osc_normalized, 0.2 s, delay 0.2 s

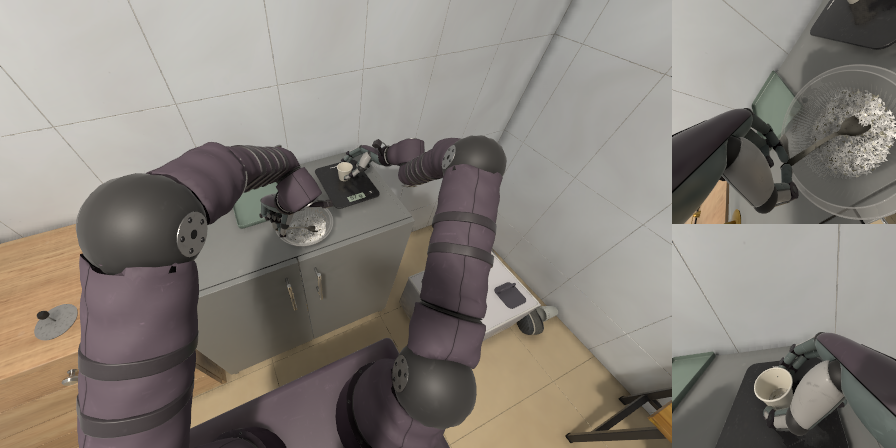R 740 -367 46, 18 72 -67, 97 -24 0, 40, tips 15 11 140, 24 67 141, 6 66 140, -9 33 67, -22 32 60. L 566 -75 56, -6 32 -95, -100 -1 6, 0, tips 17 -31 121, 17 -50 123, 7 -36 69, -9 -35 60, -22 -34 54. Camera 44 -33 692, 58 -25 -77, -39 -92 0

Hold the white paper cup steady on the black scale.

[0.000, 0.000, 0.000, 0.000, 0.000, 0.000, 0.34, 0.000, 0.000, 0.000, 0.000, 0.000, 0.000, 0.000, 0.000, 0.000, 0.000, 0.000, 0.000, 0.000, 0.000, 0.000, 0.000, -0.006, 0.029, -0.207, -0.001, 0.000, 1.00, 0.000, 0.000, 0.000, 0.000, 0.000, 0.000, 0.000, 0.000, 0.000, 0.000, 0.000, 0.000, 0.000, 0.000, 0.000]
